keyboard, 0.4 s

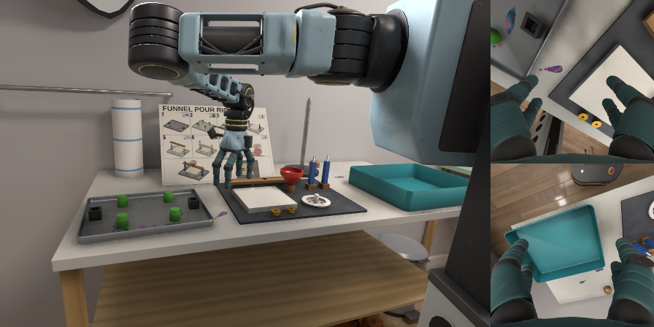R 573 49 847, 0 100 0, -100 0 -3, 112, tips 19 -66 131, 19 66 131, -19 66 131, -19 -66 131. L -19 241 738, 0 100 0, 53 0 85, 90, tips 18 53 131, 19 -53 131, -19 -53 131, -19 53 131. Base. Camera 338, 1 26 97, 100 -6 0

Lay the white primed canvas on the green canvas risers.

L> d64 r7 w42 e27
